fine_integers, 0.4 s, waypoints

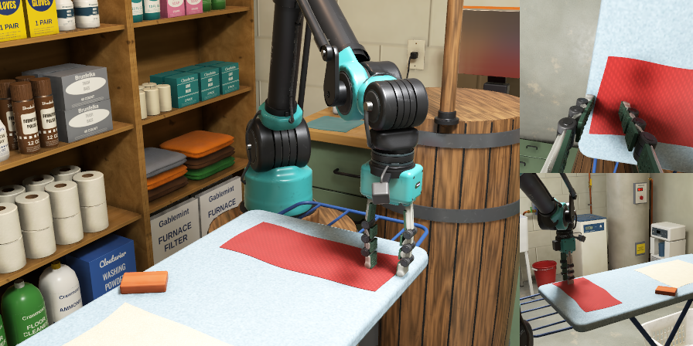R 156 516 900, 0 0 -100, 70 -71 0, 43. Camera 526 1386 1374, -18 -93 -33, -98 19 -2
15569,51574,89976,29045,11851,-14,4255

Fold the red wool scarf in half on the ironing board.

16236,50893,89776,29091,11864,-42,2057
